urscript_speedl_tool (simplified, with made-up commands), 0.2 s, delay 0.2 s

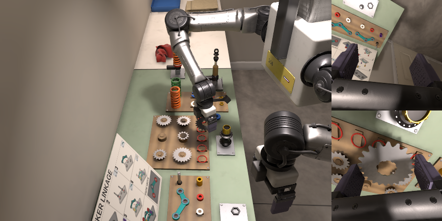R 119 904 990, 7 100 3, 43 0 -90, 92. L 203 606 424, 0 100 0, 19 0 -98, 94. Base. Camera 1040, -4 64 77, 100 6 0

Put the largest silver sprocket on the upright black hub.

right: speedl(in_tool([0.099, 0.078, 0.018, 0.00, 0.04, 0.00]), a=5)
right: rq_move(35)
left: speedl(in_tool([0.000, 0.000, 0.000, 0.00, 0.00, 0.00]), a=5)
left: rq_move(0)
set_base([0.000, 0.000, 0.00])
